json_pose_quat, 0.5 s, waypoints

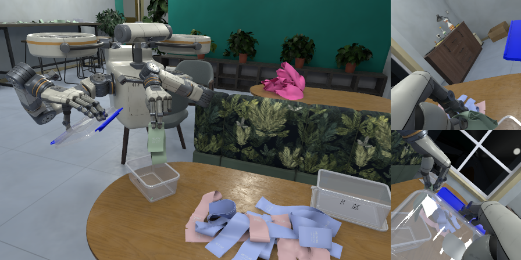R 479 -277 255, 24 35 -91, 53 74 42, 96, tips 15 -22 118, 21 113 120, 4 113 122, -12 112 120, -28 104 102. L 524 -72 237, 42 -5 -91, -90 8 -42, 0, tips 16 -37 125, 25 -51 126, 6 -52 126, -10 -43 56, -22 -42 51. Camera 1313 -322 566, -83 41 -39, 43 90 4
{"right": {"position": [0.479, -0.277, 0.255], "rotation": [0.062, 0.296, 0.930, 0.208], "gripper": 0.096, "thumb": [0.015, -0.022, 0.118], "index": [0.021, 0.113, 0.120], "middle": [0.004, 0.113, 0.122], "ring": [-0.012, 0.112, 0.120], "little": [-0.028, 0.104, 0.102]}, "left": {"position": [0.524, -0.072, 0.237], "rotation": [0.143, -0.657, 0.722, -0.163], "gripper": 0.000, "thumb": [0.016, -0.037, 0.125], "index": [0.025, -0.051, 0.126], "middle": [0.006, -0.052, 0.126], "ring": [-0.010, -0.043, 0.056], "little": [-0.022, -0.042, 0.051]}}

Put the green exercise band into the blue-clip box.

{"right": {"rotation": [0.063, 0.294, 0.931, 0.208], "thumb": [0.012, -0.011, 0.121], "index": [0.021, 0.104, 0.123], "middle": [0.004, 0.103, 0.124], "ring": [-0.011, 0.104, 0.122]}, "left": {"position": [0.516, -0.081, 0.238], "rotation": [0.140, -0.657, 0.723, -0.160], "thumb": [0.021, -0.079, 0.102], "index": [0.017, -0.029, 0.115], "middle": [0.004, -0.033, 0.113], "little": [-0.021, -0.041, 0.052]}}
